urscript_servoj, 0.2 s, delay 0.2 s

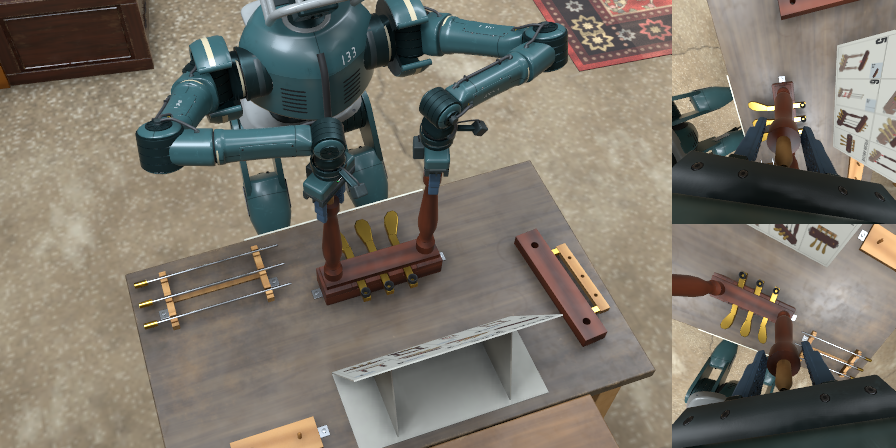R joints 117 28 -97 107 -66 89 40, 386 -67 320, 0 0 -100, 60 -80 0, 48. L joints 112 44 -92 114 110 -95 -38, 385 153 319, 1 0 -100, 94 -34 1, 48. Torso joints 327. Base. Camera 1405 -355 1750, -56 16 -82, 31 95 -2
servoj([2.0335, 0.4849, -1.6913, 1.8687, -1.1488, 1.5536, 0.7065]) # right
rq_move(143) # right
servoj([1.9600, 0.7649, -1.6063, 1.9974, 1.9174, -1.6662, -0.6710]) # left
rq_move(143) # left
set_torso([0.327])
set_base([0.000, 0.000, 0.0000])

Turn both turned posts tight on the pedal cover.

servoj([1.9393, 0.4958, -1.5853, 1.8781, -1.2151, 1.6223, -0.2272]) # right
servoj([2.0344, 0.7585, -1.7017, 1.9927, 1.9552, -1.6104, 0.2722]) # left
set_torso([0.328])
